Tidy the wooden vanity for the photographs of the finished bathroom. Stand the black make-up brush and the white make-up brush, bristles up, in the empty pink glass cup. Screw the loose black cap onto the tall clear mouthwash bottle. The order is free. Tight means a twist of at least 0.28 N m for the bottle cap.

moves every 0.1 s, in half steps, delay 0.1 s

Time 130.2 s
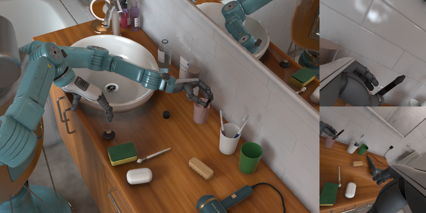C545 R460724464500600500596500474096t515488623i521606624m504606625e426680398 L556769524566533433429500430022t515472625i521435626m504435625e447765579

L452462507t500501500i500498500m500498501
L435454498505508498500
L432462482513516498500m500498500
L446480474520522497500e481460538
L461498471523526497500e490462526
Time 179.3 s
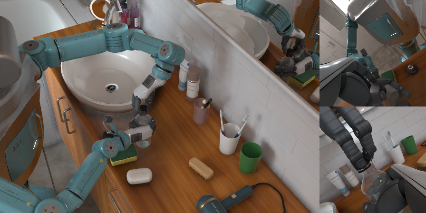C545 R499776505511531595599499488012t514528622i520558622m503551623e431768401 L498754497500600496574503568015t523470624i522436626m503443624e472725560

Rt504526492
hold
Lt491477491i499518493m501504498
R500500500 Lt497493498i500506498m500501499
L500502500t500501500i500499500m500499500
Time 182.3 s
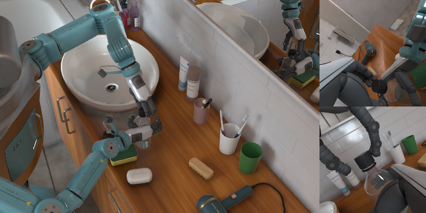C545 R499776505510531595599500490072t515503624i521590625m504590625e432767400 L498754497518598513440500580042t516482624i521424626m504425625e459718580

L498500499511492488500
L497500501506496494500
hold
hold
R499500497 L499500497
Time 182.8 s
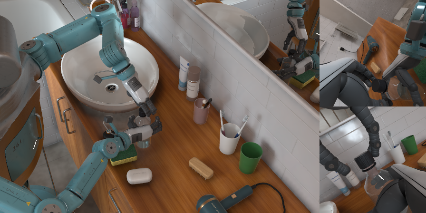C545 R499776505510531595599500490072t515503624i521590625m504590625e432767400 L498753497523596519437500577042t516482624i521424626m504425625e460717578

R497496477 L499500490
R494492453 L497500485500498500500t500497500i500505499m500502500
R495488433 L496500486t500495500i500507499m500504500
R493486423
R493482418e483468424 Lt499496500i500504500m500504500
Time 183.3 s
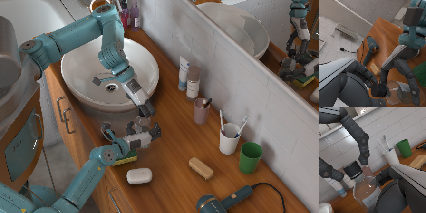C545 R497773492510531595599500489072t515503624i521590625m504590625e429765388 L498753495522596519436500577034t516478624i521430625m504428625e462717576

R492476417e482458423 Lt499497500i500504500m500504500
R492464417 Lt500497500m500504500
R491452422 Lt500496500i500504500m500504500
R494452434 Lt500496500i500504500m500504500
R496460450 Lt500496500i500499500m500504500
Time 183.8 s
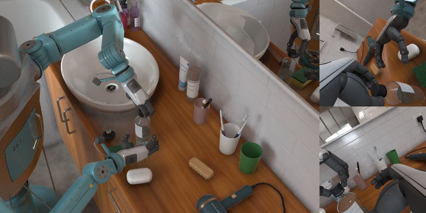C545 R495763471510530595599500489072t515503624i521590625m504590625e424752370 L498753495522596519436500577025t515474624i521434625m504434625e462717576

R498478471 Lt500501500m500504500
Lm500504501
Lm500504501
Lm500504500
Lm500506500
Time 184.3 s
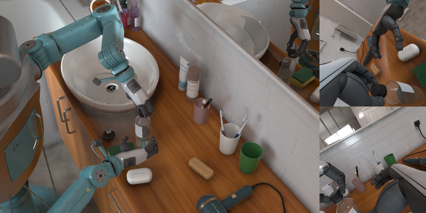C545 R495761467510531595599500489072t515503624i521590625m504590625e422749367 L498753495522596519436500577024t515475624i521433625m504439626e462717576

L501496503m500506499
L503474511t500497499i500501500m500501499
L506450522t500491498i500504499m500500498
L509434537t501489498i500506499m500501499
L513428554500498500500t501489498i500506498
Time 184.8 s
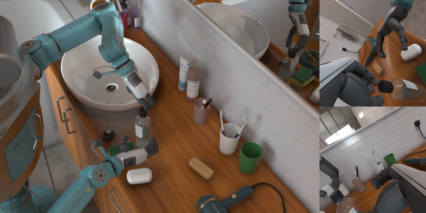C545 R495761468510530595599500490072t515503624i521590625m504590625e423749367 L499745499522596519436500577014t515468623i521436624m504443624e460714579

L516428564t501492498i500505499m500503499
L516434569500498500500t499503502i500500501m500502501
L518444577500496500500t499503502i500499502m500503501
L520456583i500500501e462498534
L521474588500498500500t500498501i500503501m500504501e460508537
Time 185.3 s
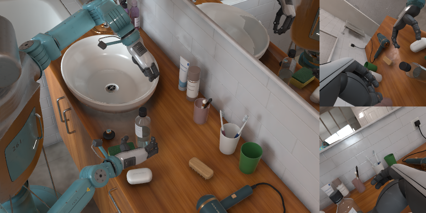C545 R495761468510531595599500490072t515503624i521590625m504590625e422749367 L503729518522596519434500575008t515466624i521439625m504447625e451713587

L523486593500498500500t500496500i500504500m500503500e459514536
L524494596t500496500i500505500e460516535
L524498596500498500500t500495500i500506500
L522500595500496500500i500505500
L523500593t500496500i500506500
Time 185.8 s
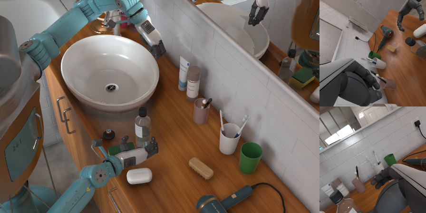C545 R495761468510531595599500489072t515503624i521590625m504590625e422748367 L509727543522596519433501574000t515461624i521445626m504449625e441717596

R501500498 L523500593503498499500t500499500i500502500m500501500
L522498595503498499500t500492498i500506498m500503499
L522498595t501485494i499511495m500505497
L525498594500498500500t502482493i499512495m500506497
L525498594500496500500t501490496i499507497m500502499
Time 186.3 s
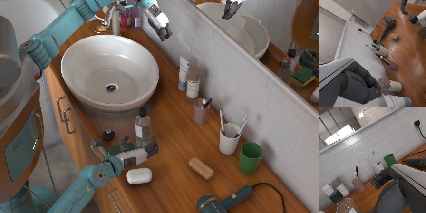C545 R495761467510531595599500489072t515503624i521590625m504590625e422748367 L515726569521596520432500573000t515457624i521449625m504452624e436719599

L523498593t501499499i500502499m500499500
L522500595i500502499
L523502593503498499500t500499499i500502499
L522512586
L518526574502498501500
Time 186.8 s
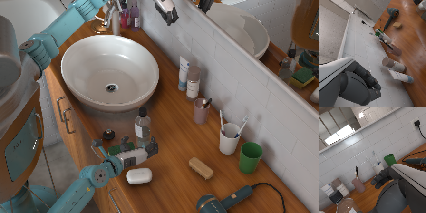C545 R495761467510531595599500489072t515503624i521590625m504590625e422748367 L521727593521596520431500572000t515458623i521448625m504450624e438719598

L510550547500498500500
L505570519
L501578503
L500578500
L500568500
